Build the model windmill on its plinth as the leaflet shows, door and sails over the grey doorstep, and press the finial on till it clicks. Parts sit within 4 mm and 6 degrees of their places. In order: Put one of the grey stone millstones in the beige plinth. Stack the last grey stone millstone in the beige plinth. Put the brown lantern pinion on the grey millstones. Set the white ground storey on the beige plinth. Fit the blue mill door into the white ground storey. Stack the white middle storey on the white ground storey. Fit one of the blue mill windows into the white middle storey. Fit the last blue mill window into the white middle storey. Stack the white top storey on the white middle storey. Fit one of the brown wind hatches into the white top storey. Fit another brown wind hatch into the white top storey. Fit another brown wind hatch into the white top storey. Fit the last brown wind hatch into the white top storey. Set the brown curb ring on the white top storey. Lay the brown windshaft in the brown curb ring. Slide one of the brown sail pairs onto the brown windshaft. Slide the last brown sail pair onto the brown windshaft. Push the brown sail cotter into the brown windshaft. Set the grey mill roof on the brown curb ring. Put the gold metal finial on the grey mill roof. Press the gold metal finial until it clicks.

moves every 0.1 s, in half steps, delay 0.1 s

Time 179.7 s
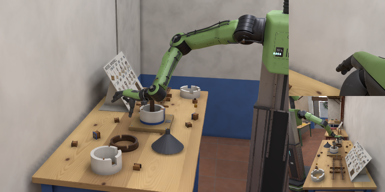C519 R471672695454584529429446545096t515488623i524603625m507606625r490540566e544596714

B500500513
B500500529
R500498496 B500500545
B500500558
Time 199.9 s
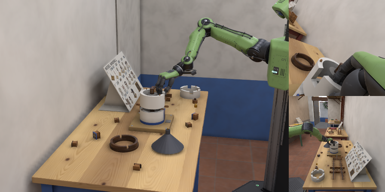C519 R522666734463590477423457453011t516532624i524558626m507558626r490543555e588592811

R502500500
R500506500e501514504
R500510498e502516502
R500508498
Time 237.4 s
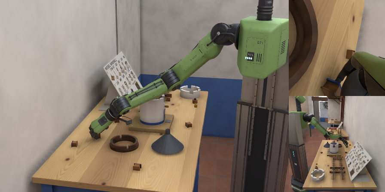C519 R439702683469569566424524439014t515526624i516566625m506543574r490540566e532639702

Rt500499500i500499500
Rt500503500i500496499m500500499r500500499
Rt500508498i501492497m500500497r500500497
Rt501511498i501490497
Rm500500497r500500497
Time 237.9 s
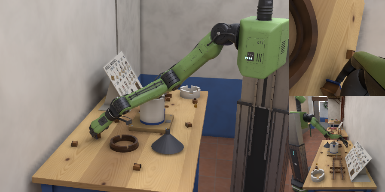C519 R439702683469569566424524439012t515526624i515564625m506543573r490540565e532639702

Rt501511498i501491498m500500497r500500497
Rm500500497
Ri502490497m500500497r500500497
Ri502489497m500500497r500500497
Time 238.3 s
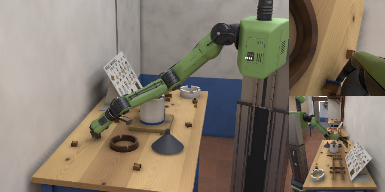C519 R439702683469569566424524439010t515528624i515564625m507544569r490540561e532639702

R500498500
R500490500t501510497m500500497r500501497e500490500
R500476500e500476500
R500466500e500466500
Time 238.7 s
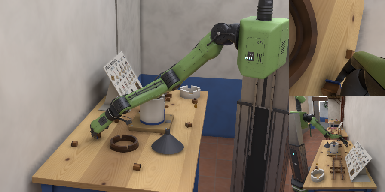C519 R439701683469569566424524439010t515528624i516563625m507544566r490541558e532639702

R502470501m500501498r500501499e500470500
R502484501e500484500
hold
hold
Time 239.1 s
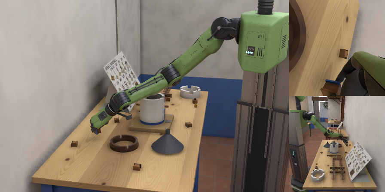C519 R439695683469569566424524439011t515528624i516563625m507544563r490542556e532633702

hold
hold
R499500506497506503500
R498500514491512505500
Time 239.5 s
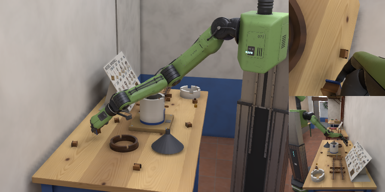C519 R439696683469569566424524439011t515528624i516563625m507545563r490542556e532633702

R496502520486518507500
R496502520482524507500
R496500520479526508500
R494496519479528508500
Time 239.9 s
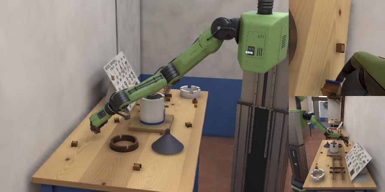C519 R438696687474574562416515447011t515528624i516563625m507545563r490542556e531632704

R492494523481528509500
R494494528481528509500
R498498543485530509500
R503498558490532507500
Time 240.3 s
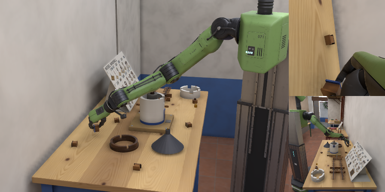C519 R437696691482582555407503464011t515528624i516563625m507545563r490542556e530631706

R509498578498532504500
R514498592506530501500
R520496598515526496500
R525494596520522494500
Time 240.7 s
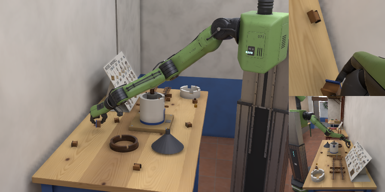C519 R439696707492583556401499487011t515528624i516563625m507545563r490542556e530628712

R527490587521520492500
R525488572520518489500
R521490551517514490500
R515490531511508494500
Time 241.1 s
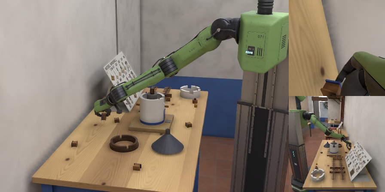C519 R444694727506574567400506503011t515528624i516563625m507545563r490542556e530626716

R509494515506504496500
hold
hold
hold
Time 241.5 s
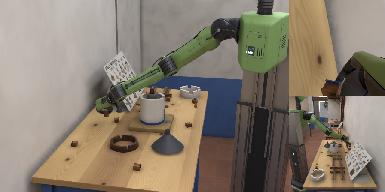C519 R446693731511570571401509507011t515528624i516563625m507545563r490542556e529625716

B500500505
B500500519
B500500537
R500498496 B500500547
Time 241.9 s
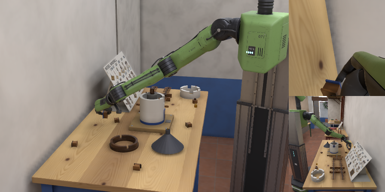C519 R444693725508570571400509503011t515528624i516563625m507545563r490542556e529625714

R501498494 B500500543
B500500528
R502500504
R500500507
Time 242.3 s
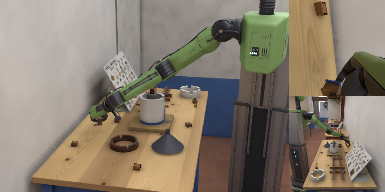C519 R441693703501570572401509493011t515528624i516563625m507545563r490542556e525625701

hold
hold
hold
hold
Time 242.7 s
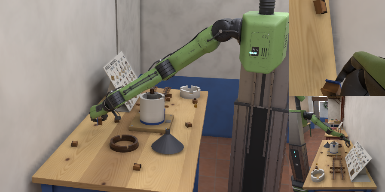C519 R440693704501570572401509493011t515528624i516563625m507545563r490542556e525625701

R502508501e500508500
R502518501t502511497i501490497r500501500e500518500
R500524500e500526500
R498518499e500520500
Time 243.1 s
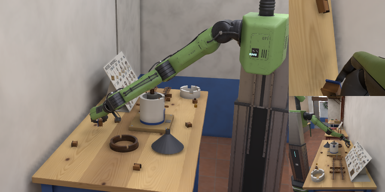C519 R441695704501570571401509493011t516528624i516563625m507545563r490543556e525627701

hold
hold
hold
hold
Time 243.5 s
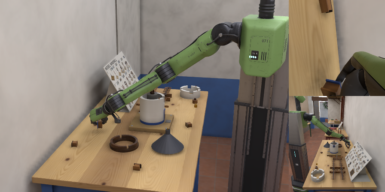C519 R440697704501570571401509493011t516528624i515563625m507545563r490543556e525629701

hold
R500504500
R501516498e500516500
R501526498e499530502
R500530500e499532502
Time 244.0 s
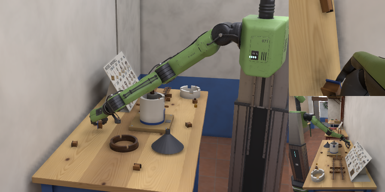C519 R441698704501570571401509493011t516528624i515563625m507545563r490543556e525630701

R498516499e500518500
R500504500
hold
hold
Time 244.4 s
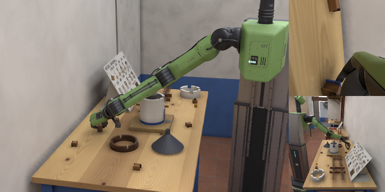C519 R440702704501570571401509493011t516528624i515563625m507545563r490543556e525635701

Rt500510497
Rt500509498i501491498
Rt500504499i501496499
Rt500499500i500501500
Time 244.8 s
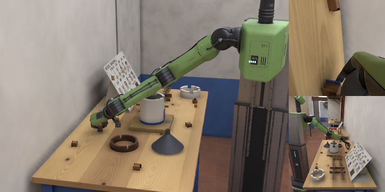C519 R440702704501570572401509493010t516529624i515563625m507545563r490543556e525634701

Rt500498500i500502500
Rt501497500i500503500
Rt500496500i500504500
Rt500492500i500508500m500499504r500499503
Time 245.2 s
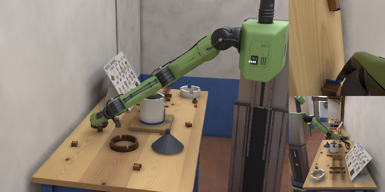C519 R441702704501570572401509493014t516526624i515566625m507545563r490543556e525634701

Ri500508500m500500506r500498506
Rt499495501m500500506r500497507
Rm500500506r500498506
Rm499499505r500499504
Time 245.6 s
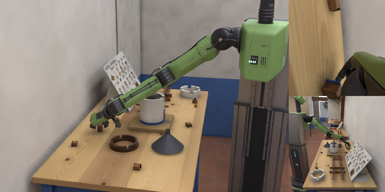C519 R441702704501570572401509493026t516519624i515575625m507544569r490540562e525634701

hold
Rm500500502
Rr500500501
Rm500500501
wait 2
R500496500
R500486500e500488500
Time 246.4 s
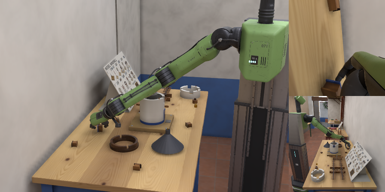C519 R441702704501570572401509493026t515518625i515575625m506543574r490540566e525634701

R500470500e500470500
R503458499e500458500
R503458499e502458501
R502468501e500470500
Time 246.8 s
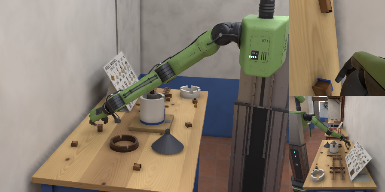C519 R440695704501570571401509493026t515518625i515575625m506543574r490540566e525629701

hold
R500498500
hold
hold
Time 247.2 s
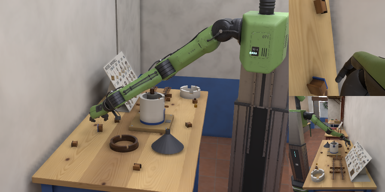C519 R441693704501570572401509493026t515518625i515575625m506543574r490540566e525625701

hold
R504488509507500497500
R508476521515502495500
R515462533522504490500
R521452539529504487500
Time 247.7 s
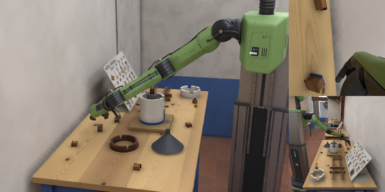C519 R441690707502566575401511494026t515518625i515575625m506543574r490540566e525624702

R522448537529504487500
R520452532526504488500
R516460524520504491500
R511474516514502492500
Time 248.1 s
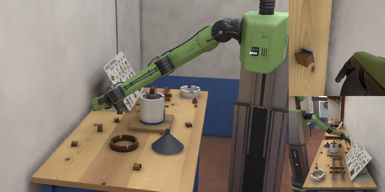C519 R445679715509549587402519500026t515518625i515575625m506543574r490540566e524621707

R506486509
R503494502503502499500
hold
R500498500500500500500
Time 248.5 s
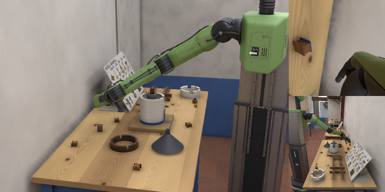C519 R447676717512543590403522502026t515518625i515575625m506543574r490540566e523620708

R500500500 B501500500
B510500500
B524500500
B535500501
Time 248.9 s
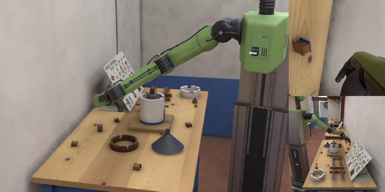C519 R447675716512543589403522502026t515518625i515575625m506543574r490540566e523620706

B535500501
B525500500
hold
R507496511
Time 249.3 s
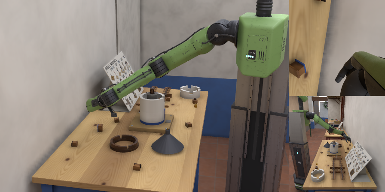C519 R440676702512542590403523502026t515518625i515575625m506543574r490540566e517620694

hold
hold
hold
hold
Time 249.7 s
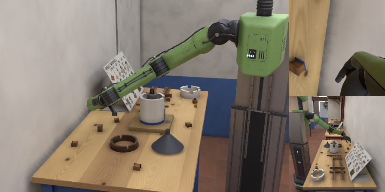C519 R441675704512543590403522502026t515518625i515575625m506543574r490540566e517620695

hold
hold
hold
hold
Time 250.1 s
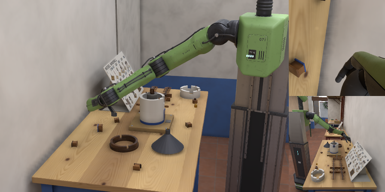C519 R440676704512543590403522502026t515518625i515575625m506543574r490540566e517620694

R499502497
R500514500e500514500
R502530501e500532500
R500546500e500544500
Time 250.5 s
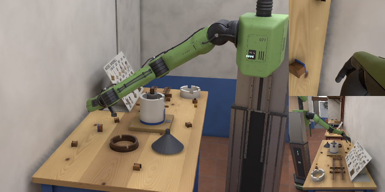C519 R440677704512543590403522502026t515518625i515575625m506543574r490540566e517621694

R498552499e501546498
R498552499e501548498
R500546500e500544500
R501534498e499540502
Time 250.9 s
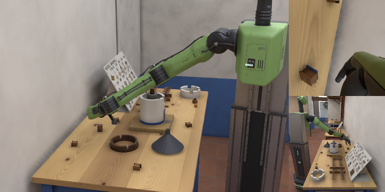C519 R440687704512543589403523502026t515518625i515575625m506543574r490540566e517631694

R501516498e499522502
hold
R500498500
hold
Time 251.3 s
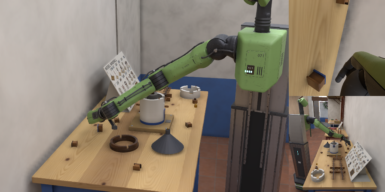C519 R440692704512543590403522502026t515518625i515575625m506543574r490540566e517636694

hold
R502508501
R502518501498500499500
R503526502496498500500
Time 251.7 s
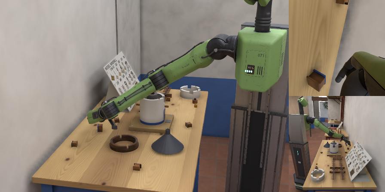C519 R440692704512543589403522502026t515518625i515575625m506543574r490540566e517636694

R502530501494498499500
R502532501494498499500
R501530498494498499500
R500522500496498500500
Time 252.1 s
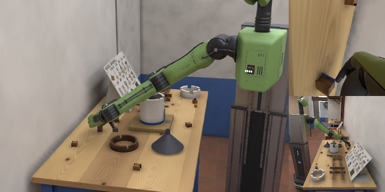C519 R441699704512546588403524500026t515518625i515575625m506543574r490540566e518638693

R500512500
R500506500
R500502500500500500500
hold
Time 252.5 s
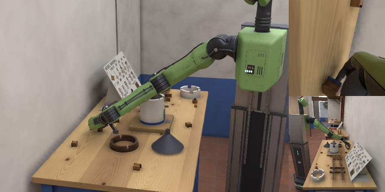C519 R441702704511549587403524499026t515518625i515575625m506543574r490540566e518639692

hold
Rt500506500i500495500
hold
Rt500506500
Rt500505500i500495500
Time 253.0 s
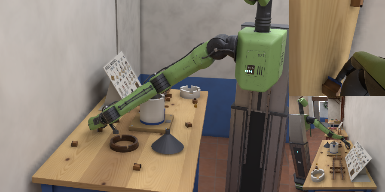C519 R441702704511549587403524499019t515523625i516571625m506543574r490540566e518639692

Rt500505500
Rt500505500i500495500
Rt500505500i500495500
Rt500501500i500499500
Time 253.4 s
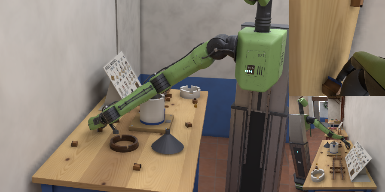C519 R441702704511549587403524499012t515528625i516567626m506543574r490540566e518639692

Rt500505498i500496498
Rt501509497i501491497m500500497r500500497
Rt501512496i501489497
Rm500500497r500500497
Rm500500497r500500497
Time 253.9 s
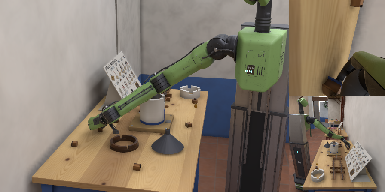C519 R441702704511549587403524499010t515530624i515566625m506543572r490540564e518639692

Ri501489497m500500497r500500497
Rt501509498m500500497r500500497
Rm500500497r500500497
hold
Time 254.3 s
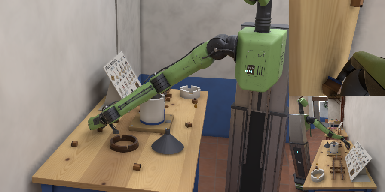C519 R441702704511549587403524499009t515530624i515566625m506543568r490540560e518639692

R501496498t501510497m500500497r500501498
R501484498e500484500
R500470500m500500497r500501498e500470500
R500466500e500466500
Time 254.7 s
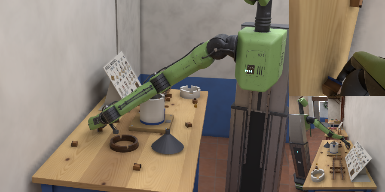C519 R441701704511548587403524499010t515530624i515566625m506543565r490541558e518638692

R502476501e502476501
Rm500502499r500502499
hold
hold
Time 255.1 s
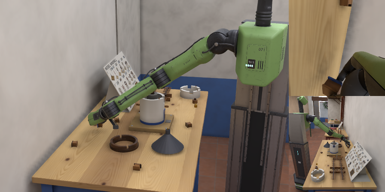C519 R441696704511548587403524499010t515530624i515566625m506544563r490542556e518633693

hold
hold
R500500500500494504500
R500502500499490506500
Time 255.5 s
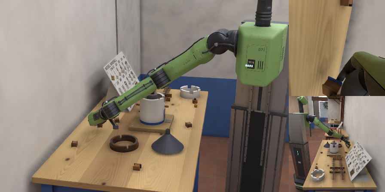C519 R441696704510549587403524498011t515530624i515566625m506545562r490543555e518633693

R502502501499490506500
R503500499499492506500
hold
hold
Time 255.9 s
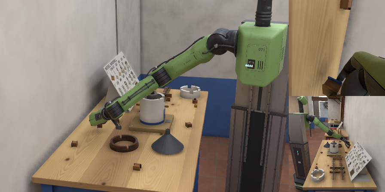C519 R441696704502550587402519491011t515530624i515566625m506545562r490543555e520632697

hold
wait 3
Rt500510498
hold
hold
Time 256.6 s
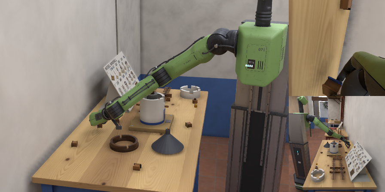C519 R441696704502550587402519491011t515530624i515566625m506545562r490543555e520632698

R501504498
R501516498e501516498
R500530500e500530500
R498532499e500534500
